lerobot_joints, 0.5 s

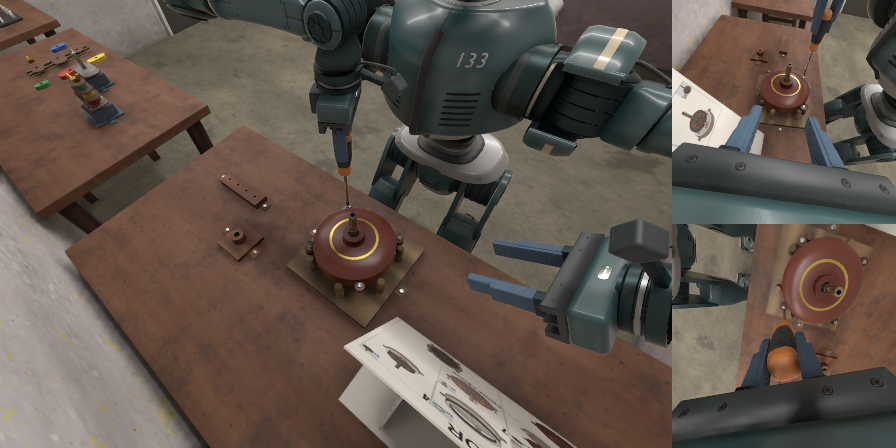R joints 118 29 -87 124 -61 90 -23, 289 -64 248, 1 -1 -100, 88 47 0, 29. L joints 105 83 -93 112 -33 73 -70, 369 235 273, -1 -84 -54, -100 6 -7, 54. Torso joints 379. Base. Camera 604 220 623, -39 -41 -82, -64 77 -8
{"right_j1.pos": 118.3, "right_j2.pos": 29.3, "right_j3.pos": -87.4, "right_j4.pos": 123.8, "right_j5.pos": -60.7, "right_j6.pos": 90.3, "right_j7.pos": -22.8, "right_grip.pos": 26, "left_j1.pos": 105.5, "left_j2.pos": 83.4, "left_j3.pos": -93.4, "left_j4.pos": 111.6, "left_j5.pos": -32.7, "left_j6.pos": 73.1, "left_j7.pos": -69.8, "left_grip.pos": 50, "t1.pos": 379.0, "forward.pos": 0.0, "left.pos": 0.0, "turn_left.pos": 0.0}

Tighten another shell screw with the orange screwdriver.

{"right_j1.pos": 108.1, "right_j2.pos": 28.3, "right_j3.pos": -77.2, "right_j4.pos": 123.9, "right_j5.pos": -65.3, "right_j6.pos": 97.9, "right_j7.pos": -88.6, "right_grip.pos": 0, "left_j1.pos": 105.5, "left_j2.pos": 83.3, "left_j3.pos": -93.4, "left_j4.pos": 111.6, "left_j5.pos": -32.7, "left_j6.pos": 73.1, "left_j7.pos": -69.8, "left_grip.pos": 50, "t1.pos": 378.5, "forward.pos": 0.0, "left.pos": 0.0, "turn_left.pos": 0.0}
